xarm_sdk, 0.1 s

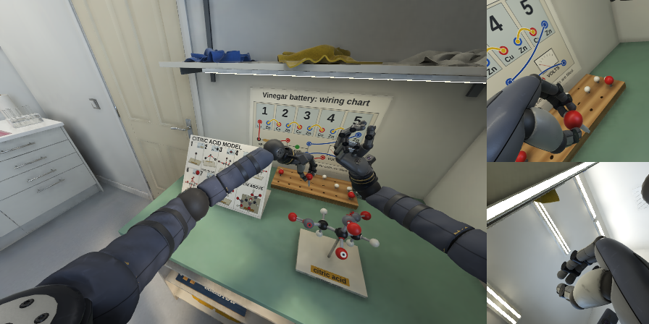R 595 -104 440, -35 -9 93, 16 97 16, 4, tips 15 37 124, 23 56 126, 6 56 125, -10 40 66, -21 39 60. L 722 -17 179, 13 -37 -92, -82 49 -31, 23, tips 15 -28 125, 23 -66 125, 6 -66 125, -10 -43 56, -22 -42 51. Base. Head 22 33. Camera 133 33 590, 78 31 -55, 37 -93 0
right.set_servo_cartesian([595.1, -103.9, 440.1, 9.6, -19.3, -12.7])
right.set_gripper_position(36)
right.move_thumb(15.3, 37.5, 124.4)
right.move_index(23.3, 56.4, 125.5)
right.move_middle(6.4, 56.5, 125.4)
right.move_ring(-9.9, 40.2, 66.5)
right.move_little(-21.3, 39.0, 59.9)
left.set_servo_cartesian([722.0, -16.8, 178.8, -161.6, -13.7, -125.5])
left.set_gripper_position(205)
left.move_thumb(15.1, -27.9, 124.8)
left.move_index(23.4, -66.5, 124.8)
left.move_middle(6.2, -65.7, 124.9)
left.move_ring(-10.0, -43.1, 55.6)
left.move_little(-22.0, -42.3, 50.6)
base.move(0.0, 0.0, 0.0)
head.move(21.9, 33.2)

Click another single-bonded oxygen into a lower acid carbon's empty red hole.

right.set_servo_cartesian([600.2, -111.2, 431.2, 7.4, -20.4, -15.3])
right.set_gripper_position(39)
right.move_thumb(15.4, 37.2, 124.5)
right.move_index(23.5, 55.8, 126.0)
right.move_middle(6.4, 56.7, 125.5)
right.move_ring(-9.9, 40.2, 66.6)
right.move_little(-21.5, 38.9, 59.2)
left.set_servo_cartesian([715.5, -21.7, 180.8, -160.1, -16.1, -127.4])
left.set_gripper_position(72)
left.move_thumb(15.6, -36.5, 122.7)
left.move_index(22.6, -62.8, 124.2)
left.move_middle(6.1, -61.5, 123.3)
left.move_ring(-10.1, -43.3, 55.6)
left.move_little(-21.6, -42.3, 50.6)
head.move(21.8, 33.2)
